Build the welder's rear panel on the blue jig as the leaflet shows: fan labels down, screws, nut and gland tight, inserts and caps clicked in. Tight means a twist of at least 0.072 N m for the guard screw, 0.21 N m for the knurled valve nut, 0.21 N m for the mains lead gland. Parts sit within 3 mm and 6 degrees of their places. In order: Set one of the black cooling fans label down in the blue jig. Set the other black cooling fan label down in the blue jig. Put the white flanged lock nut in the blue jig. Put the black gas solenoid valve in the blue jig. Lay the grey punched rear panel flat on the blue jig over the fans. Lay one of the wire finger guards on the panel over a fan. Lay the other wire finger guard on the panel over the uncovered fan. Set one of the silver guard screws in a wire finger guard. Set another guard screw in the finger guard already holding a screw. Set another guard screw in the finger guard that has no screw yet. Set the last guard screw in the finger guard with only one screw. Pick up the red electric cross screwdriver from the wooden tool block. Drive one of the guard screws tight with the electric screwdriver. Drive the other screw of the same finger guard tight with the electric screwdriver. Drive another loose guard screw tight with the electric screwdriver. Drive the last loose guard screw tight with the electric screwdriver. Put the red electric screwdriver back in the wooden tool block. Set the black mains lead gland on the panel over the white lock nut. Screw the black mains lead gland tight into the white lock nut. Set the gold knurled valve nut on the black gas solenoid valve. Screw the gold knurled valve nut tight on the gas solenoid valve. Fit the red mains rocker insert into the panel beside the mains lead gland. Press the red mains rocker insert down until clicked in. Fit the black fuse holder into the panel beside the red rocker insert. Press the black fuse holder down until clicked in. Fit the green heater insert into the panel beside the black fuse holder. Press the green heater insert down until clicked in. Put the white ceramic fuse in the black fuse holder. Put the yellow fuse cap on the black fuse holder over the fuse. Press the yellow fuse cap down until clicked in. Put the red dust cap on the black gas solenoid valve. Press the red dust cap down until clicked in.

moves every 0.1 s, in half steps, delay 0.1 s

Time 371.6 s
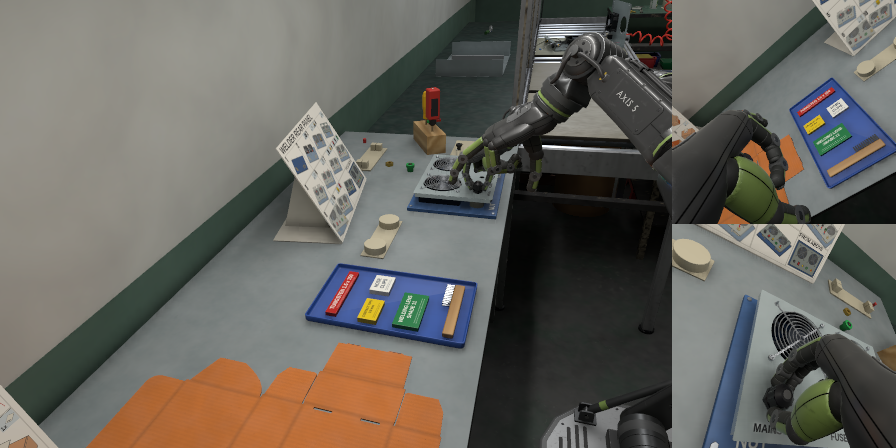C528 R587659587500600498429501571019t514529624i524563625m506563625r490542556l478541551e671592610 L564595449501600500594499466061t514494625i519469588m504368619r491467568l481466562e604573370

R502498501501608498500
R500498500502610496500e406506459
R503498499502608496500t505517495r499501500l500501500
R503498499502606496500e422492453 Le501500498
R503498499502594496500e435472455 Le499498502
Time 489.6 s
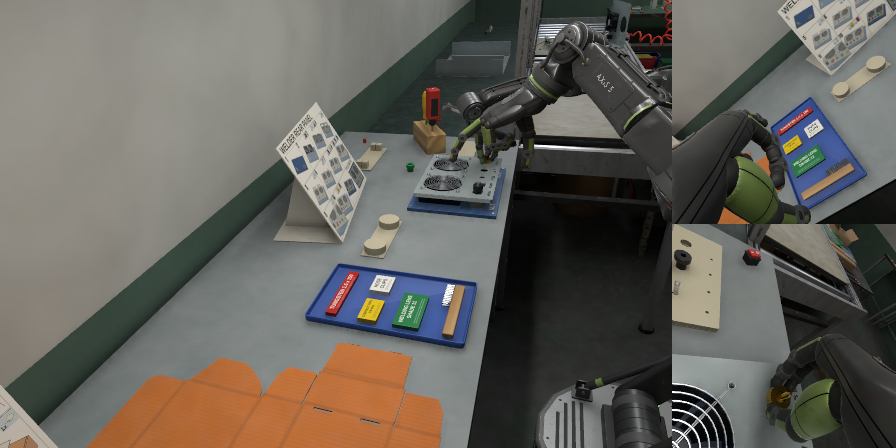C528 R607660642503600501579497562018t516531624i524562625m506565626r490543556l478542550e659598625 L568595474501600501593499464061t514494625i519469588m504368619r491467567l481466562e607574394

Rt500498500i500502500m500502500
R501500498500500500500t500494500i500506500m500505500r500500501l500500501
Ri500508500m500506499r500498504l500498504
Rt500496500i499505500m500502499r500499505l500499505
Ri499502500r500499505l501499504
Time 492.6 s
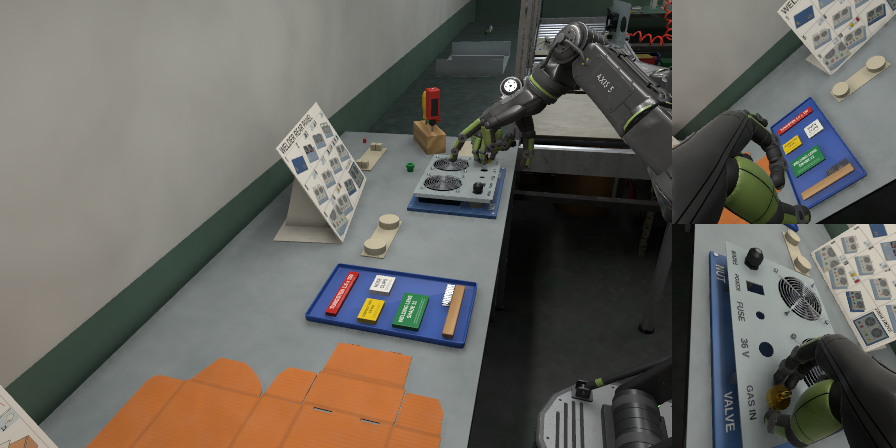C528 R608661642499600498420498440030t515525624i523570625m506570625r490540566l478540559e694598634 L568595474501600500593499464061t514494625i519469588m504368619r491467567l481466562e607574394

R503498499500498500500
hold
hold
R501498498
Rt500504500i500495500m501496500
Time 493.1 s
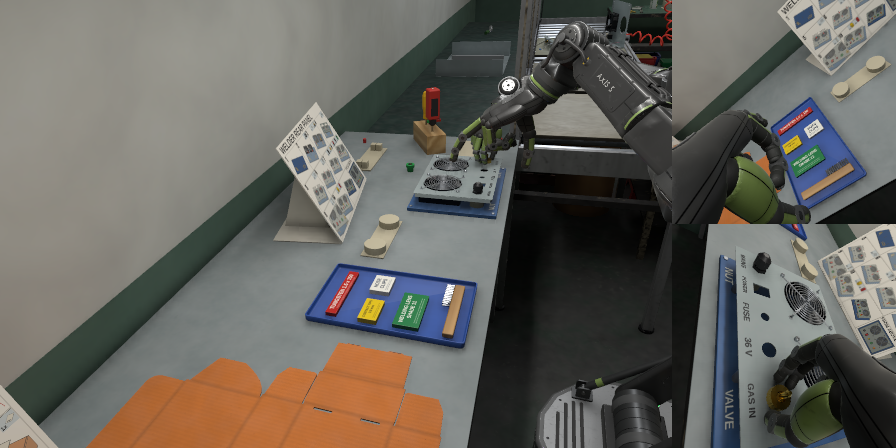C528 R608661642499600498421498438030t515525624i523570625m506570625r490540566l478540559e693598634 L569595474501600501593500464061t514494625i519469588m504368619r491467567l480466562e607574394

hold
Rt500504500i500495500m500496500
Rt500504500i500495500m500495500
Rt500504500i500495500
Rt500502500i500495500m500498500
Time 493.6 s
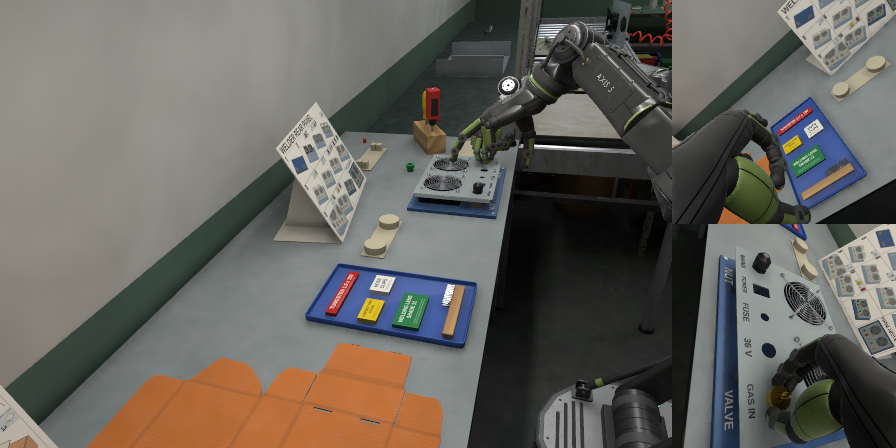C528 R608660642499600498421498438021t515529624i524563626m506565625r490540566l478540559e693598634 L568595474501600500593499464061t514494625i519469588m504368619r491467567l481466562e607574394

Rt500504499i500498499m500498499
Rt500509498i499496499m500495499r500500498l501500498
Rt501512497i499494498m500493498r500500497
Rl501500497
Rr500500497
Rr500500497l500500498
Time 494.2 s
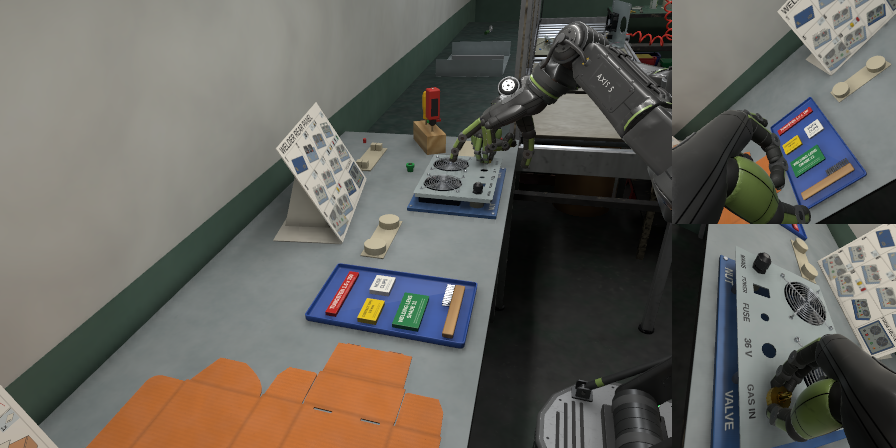C528 R608660641499600498421498438016t515531624i524561625m507564626r491540563l479540556e693598634 L568595474501600500593499464061t514494625i519469588m504368619r491467567l481466562e607574394

R502498501500518500500m499493497l500500498
R502498501503552499500r500500497l500500498
R503498499503576499500
R501498498502576501500t500510497r499501497l500501498
R501496498499568502500l500501498
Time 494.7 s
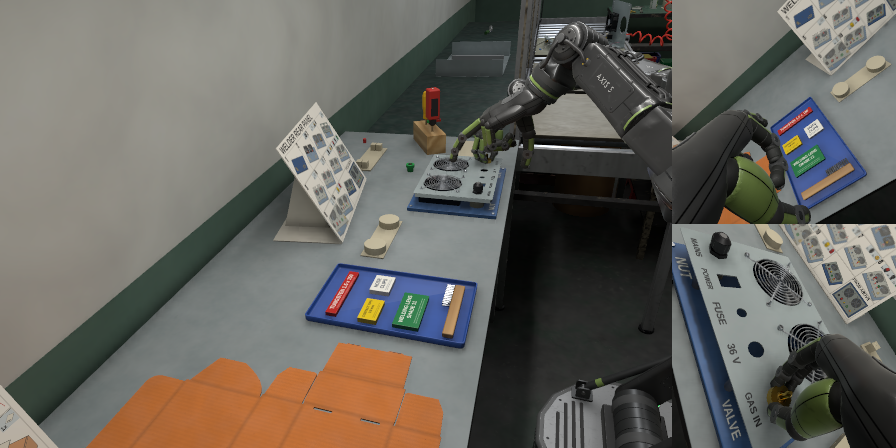C528 R608661642499600500404499473012t515534624i524559625m506563625r491540559l479540554e700597634 L569595474501600500593499464061t514494625i519469588m504368619r491467567l481466562e607574394

R499496497500564500500
R499498497500564500500r500501499l500501499
R499496497500566500500l500501499
R499496497500566500500r500501499l500501499
R499496497502572501500r500501499
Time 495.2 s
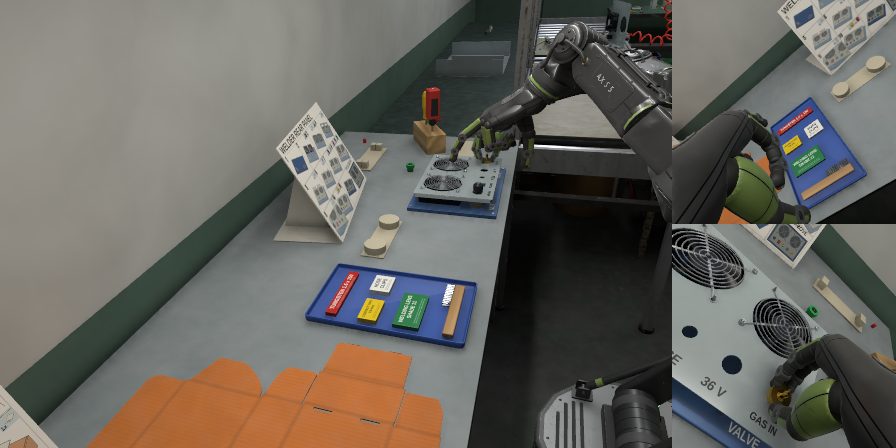C528 R608661642500600500406500533012t514534624i524560625m506563625r490542556l478541551e705596633 L568595474501600500593499464061t514494625i519469588m504368619r491467567l481466562e607574394

R499496497502584501500
R498498499502592501500
R498498499500600500500
R500498500501606498500e403504495
R500498500501608498500
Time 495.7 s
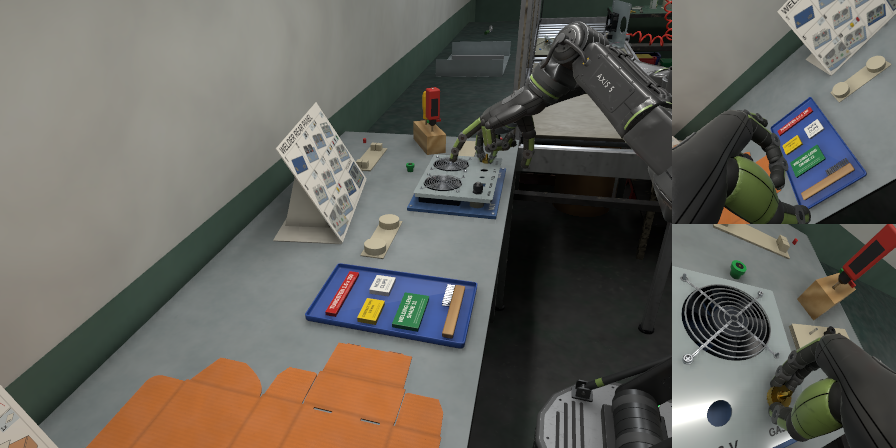C528 R607661641500600501460499591012t514534624i524560625m506563625r490543556l478542551e694598634 L569595474501600500593500464061t514494625i519469588m504368619r491467567l481466562e607574394

R500498500502606496500
R500498500502606496500
R500500500501608498500e404514469
R501500498499608497500e412498466
R501500498499592497500e426484469
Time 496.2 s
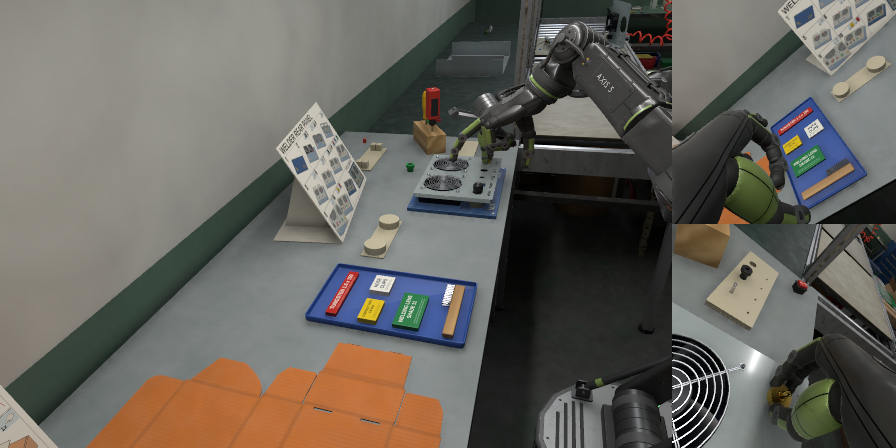C528 R607661642501600502554498584012t514534624i524560625m506563626r490543556l478542551e668601629 L568594473501600501593500464061t514494625i519469588m504368619r491467567l481466562e607574394

R503500499501554498500
R503500499501518498500
hold
hold
hold
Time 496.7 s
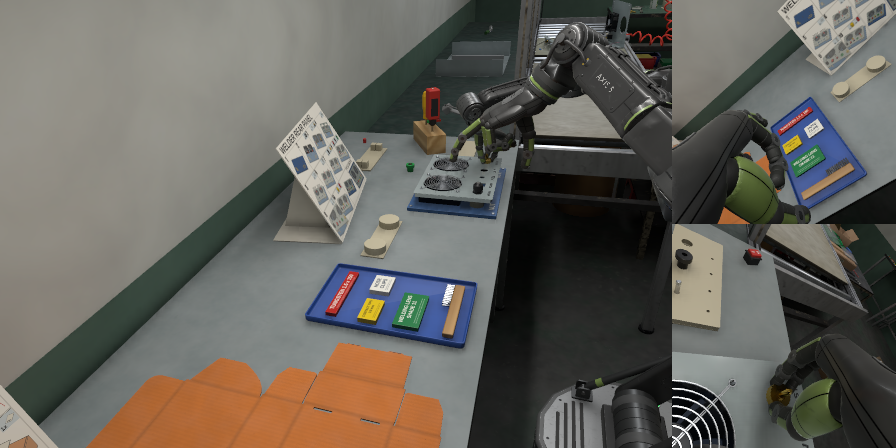C528 R607661641503600501579497562013t514535623i525561625m505564626r490543556l478542551e659599625 L569595473501600501593500464061t514494625i519469588m504368619r491467567l481466562e607574394

Ri498493498
hold
hold
Rt501505499i499497499m501495498
Rt500501500i500501500m500499500r500500501l500500501e498492499
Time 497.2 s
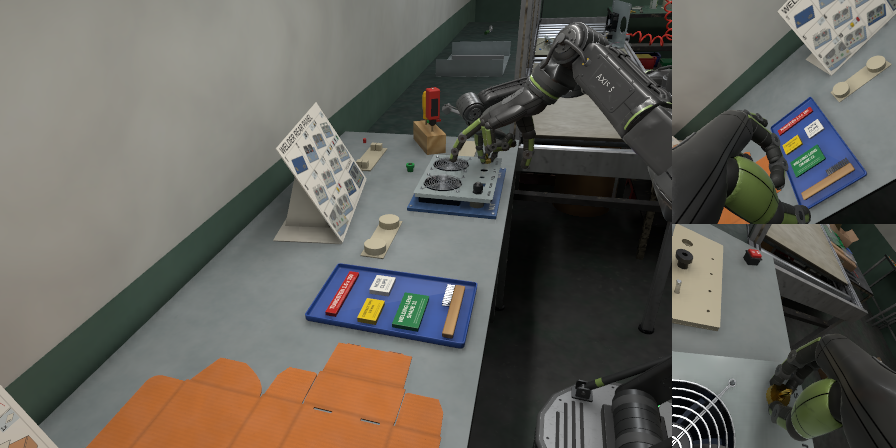C528 R607660641503600501578497562013t515535623i525561626m505564626r490543556l478542551e659599625 L568595473501600501593500464061t514494625i519469588m504368619r491467567l481466562e607574394

Rt500497500i500503500m500502500
Rt500493500i500507500m500506500r500499502l500499501
Rt500491501i499508500m501507500r500498505l501499504
Ri498505500m501504500r500498506l501498506
Rr500499506
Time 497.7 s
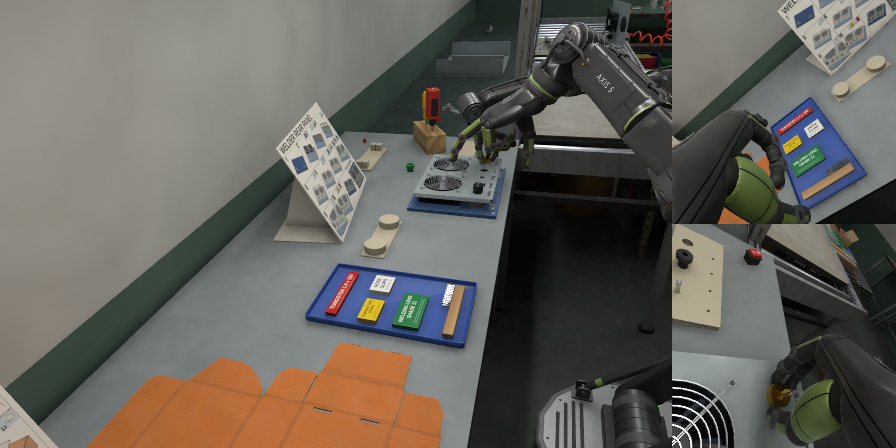C528 R607660641503600501578497562027t514528624i525569626m505570626r490541560l478541554e658598625 L568595473501600501593499464061t514494625i519469588m504368619r491467567l481466562e607574394

Rm501499499r500500504l501499504
Ri500499500r500500503
Re496494498
R503502499500488500500
R503502499500448500500e528484515
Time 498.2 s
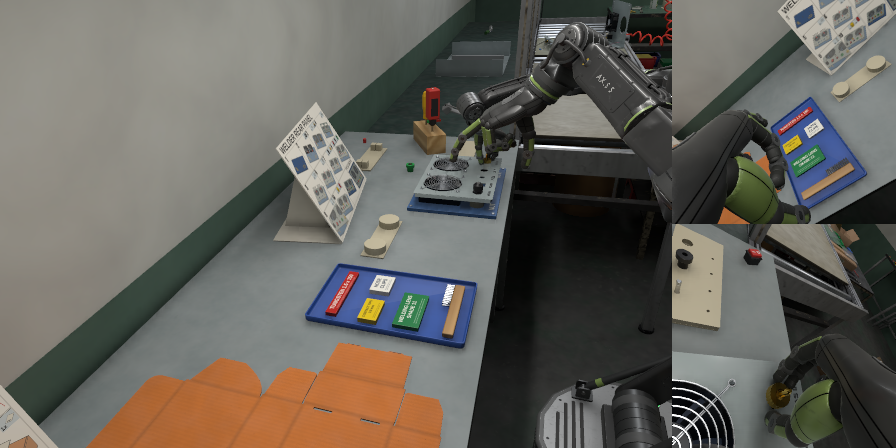C528 R607660641503600501578497563030t514525624i524570626m506570625r490540566l478539559e658597625 L568595473501600501593499464061t514494625i519469588m504368619r491467567l481466562e607574394

R504500500500412500500
R504500500500396500500
R504500500498394499500
R504500500500394500500t500499500
R504500500499392502500
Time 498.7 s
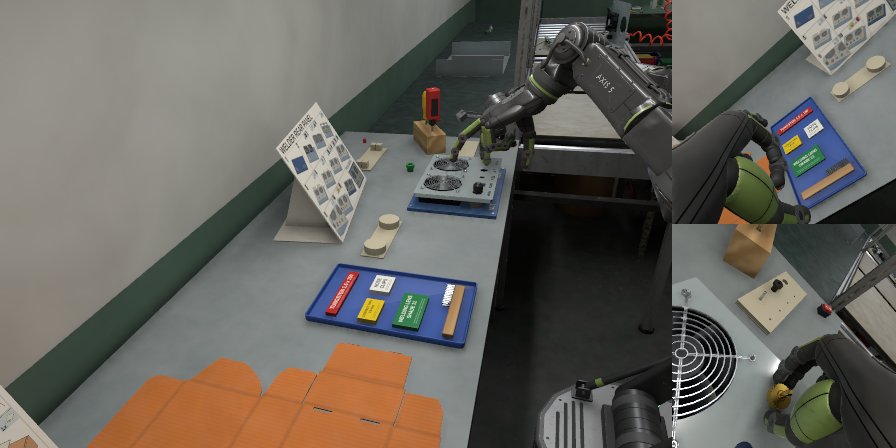C528 R607661641502600501507498600030t516525625i524569626m507570625r490540566l478539559e674594631 L569595473501600501593499464061t514494625i519469588m504368619r491467567l481466562e607574394

R505500498499392502500
R504498500499396502500
R504498500501402503500e580500503
R504498500501408503500
R504498502499418502500t499500500
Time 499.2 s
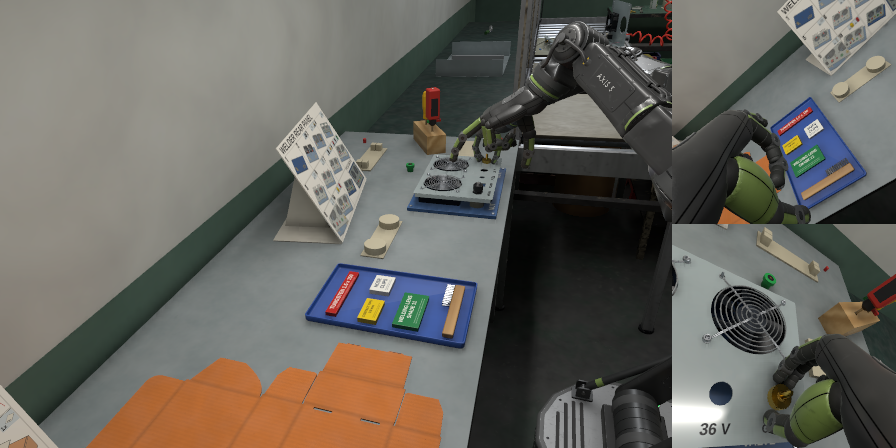C528 R607661641500600501423499564030t516524624i524569626m507570625r490540566l478539559e698594634 L569594474501600501593500464061t514494625i519469588m504368619r491467567l481466562e607574394

R503498503499428502500
R503498503499436502500
R503498503499436502500
R501498503499438502500
R502498501499438502500
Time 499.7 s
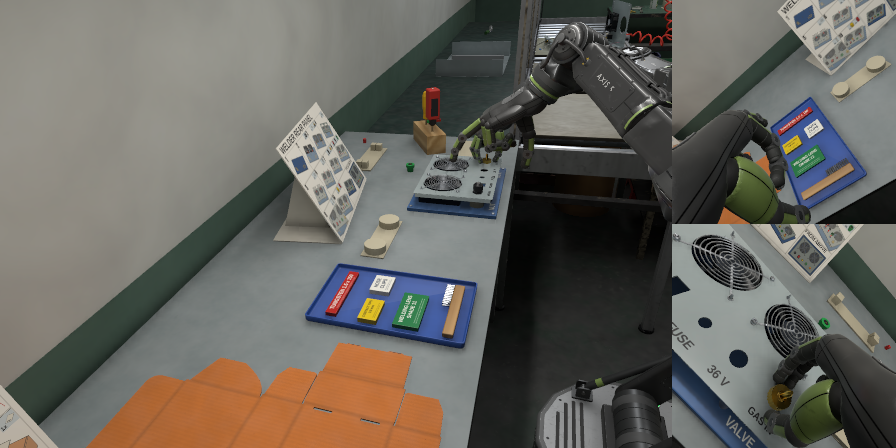C528 R608661641500600500400500505030t516524624i524569626m507570625r490540566l478539559e704594633 L568595474501600501593499464061t514494625i519469588m504368619r491467567l481466562e607574394

R502498501499434502500
R502498501499426502500
R500500500499418502500e445526499
R501498498499438502500
R501500498499472502500
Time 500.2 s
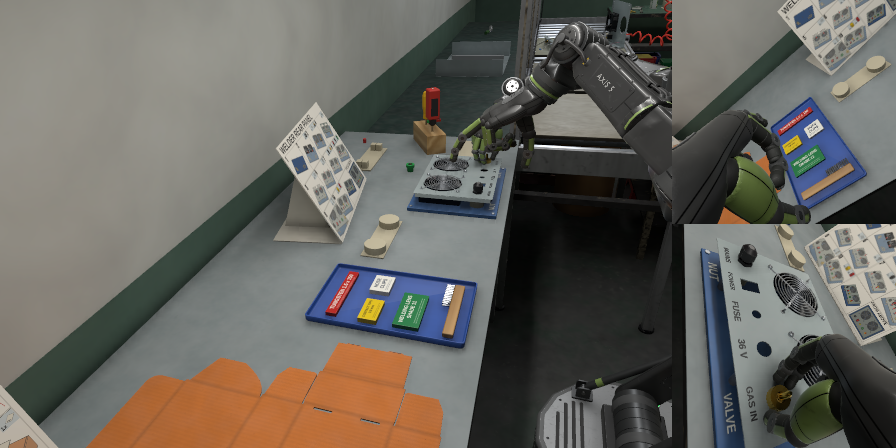C528 R608661642499600498418498444030t516524624i524569626m507570625r490540566l478539559e696597634 L568595474501600500593499464061t514494625i519469588m504368619r491467567l481466562e607574394

hold
hold
hold
Rt500505500i500494500m500495500
hold
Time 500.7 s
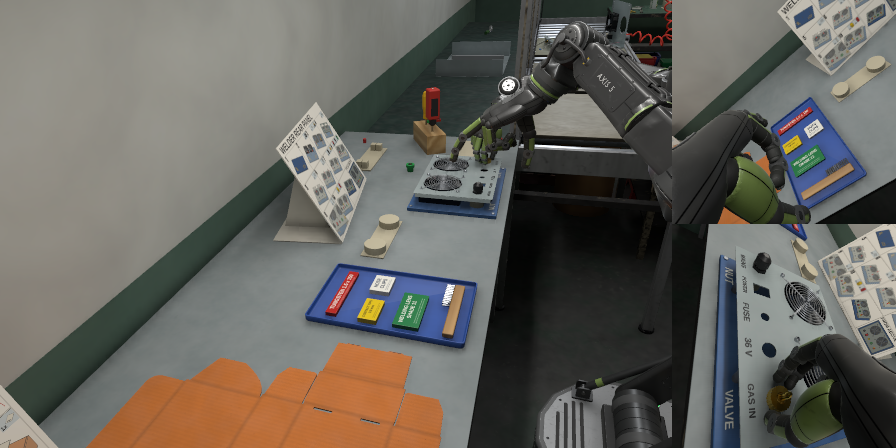C528 R608661642499600498421498438030t515524624i524569626m507569625r490540566l478539559e693599634 L569595474501600501593500464061t514494625i519469588m504368619r491467567l481466562e607574394

Ri500494500m500495500
Rt500505500i500494500m500495500
Ri500493500m500495500
Rt499500500i499493499m500495500
R503500499t500503499i499496499m500498499
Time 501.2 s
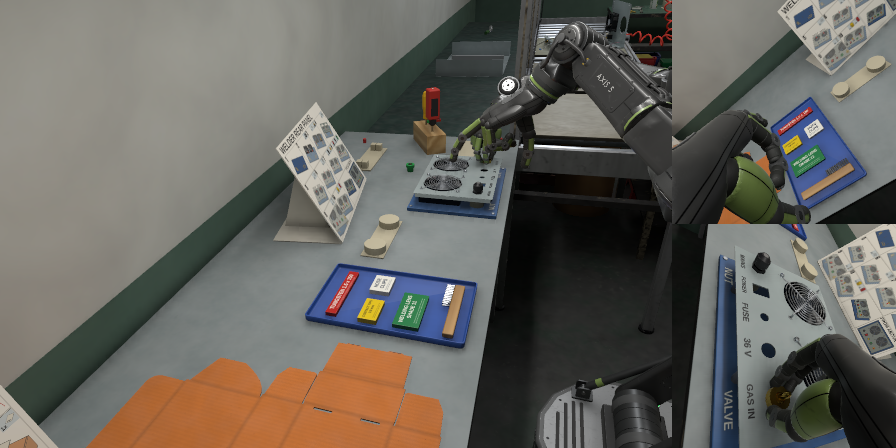C528 R608660642499600498421498438016t515530625i525560626m506563626r490540566l479539559e693599634 L568595474501600500593499464061t514494625i519469588m504368619r491467567l481466562e607574394

Rt501509498i498495498m500495498r500500498l500500499
Rt501514497i498494498m500493497r500500497l501500497
Rt501512497
Ri499494498r500500497l501501497
Rr500500497l500500498
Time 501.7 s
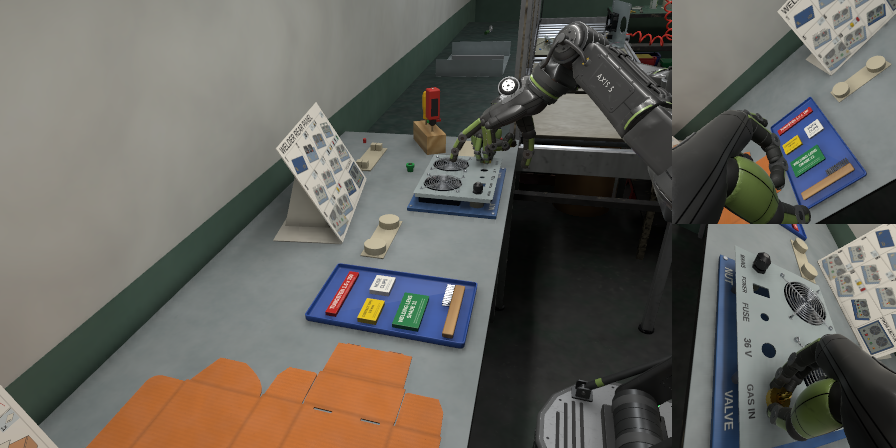C528 R608661642498600498421498438013t515532624i523558625m506562626r490540563l479539557e693599634 L569595474501600501593499464061t514494625i519469588m504368619r491467567l481466562e607574394

R503500499500506500500t501511497l500500498
R502500501501534498500r500500497l500500498
R502500501501568498500
R502500501502580501500r500501497l500501498
R503498499502574501500
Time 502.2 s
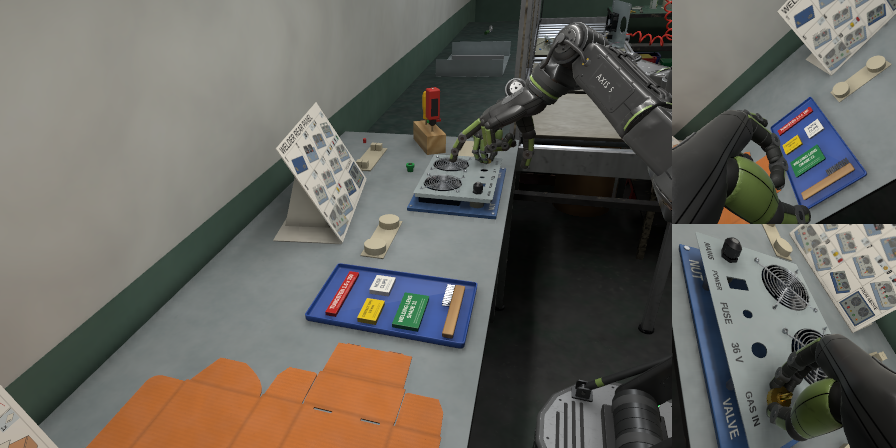C528 R608661641499600499406499467012t516533624i524558625m507563626r491540559l479540554e698598634 L568595473501600501593499464061t514494625i519469588m504368619r491467567l481466562e607574394

R500498500500568500500
R500498500500566500500r499501499l500501499
R500500500502566501500
R500500500502566501500
R502500501500568500500t499509497i499495498r500501499l500501499
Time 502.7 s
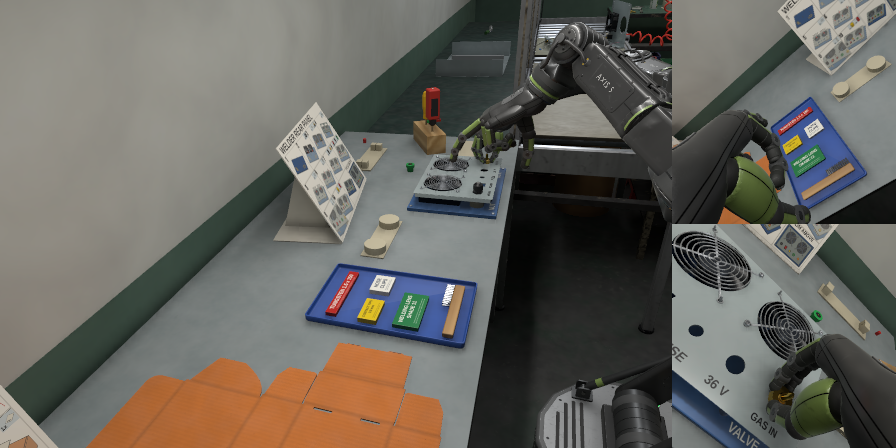C528 R607661641500600501404499528010t517535624i524557625m506563626r490542557l478541552e705596633 L568595473501600501593499464061t514494625i519469588m504368619r491467567l481466562e607574394

R501500503500576500500
R501500503502588501500r500501499
R501500503503596499500
R501500503501604498500e409504498
R502500501501608498500
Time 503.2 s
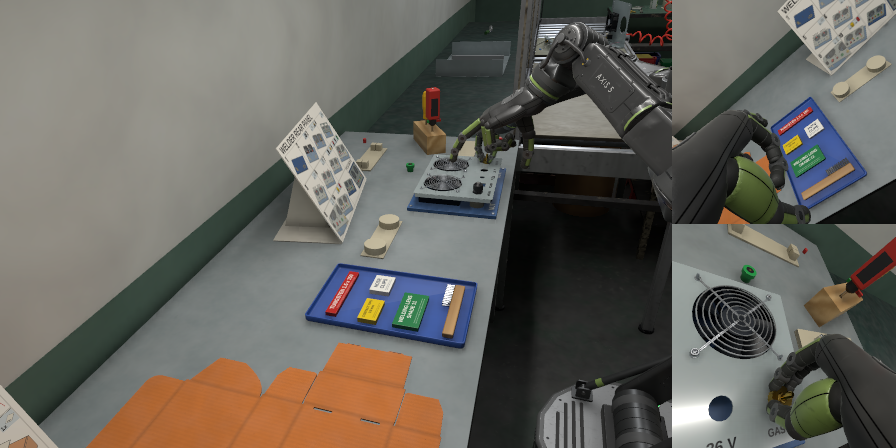C528 R607661641500600502451498587010t517534624i525556625m506563626r490543556l478542551e695598634 L568595473501600500593499464061t514494625i519469588m504368619r491467567l481466562e607574394

R502500501501610498500
R503500499501608498500
R504502500501608498500e405512472
R505502498501580498500i498496499
R505502498501538498500
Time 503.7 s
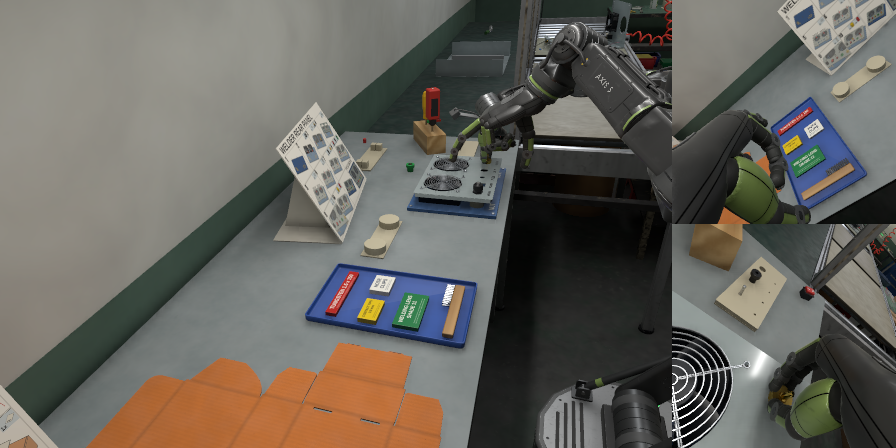C528 R606660642501600502545498589009t517536623i525556625m506564626r490543556l478542551e670600629 L568595474501600500593499464061t514494625i519469588m504368619r491467567l481466562e607574394

hold
hold
R506502496498504499500
R506504496496536498500e468494488
R503504497499566497500e449484477
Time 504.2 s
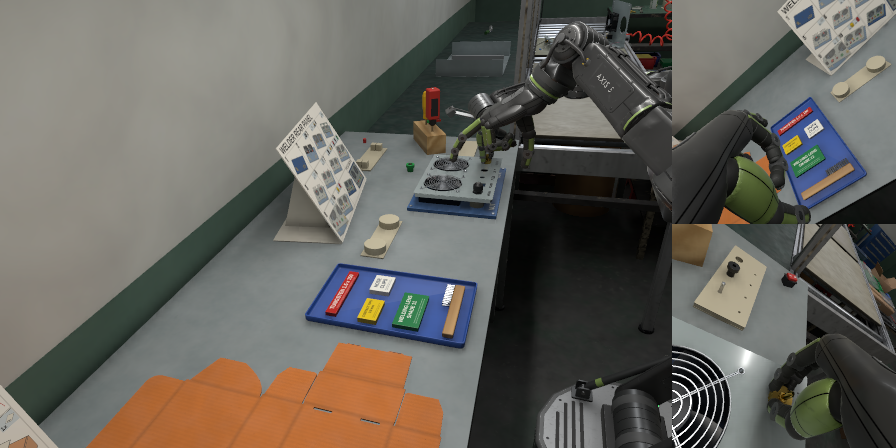C528 R606660642502600502557497582009t518536623i525556625m506564626r490543556l478542551e666601628 L569595474501600501593500464061t514494625i519469588m504368619r491467567l481466562e607574394

R502502496499550497500
R504502495498520499500
R504502495
hold
hold
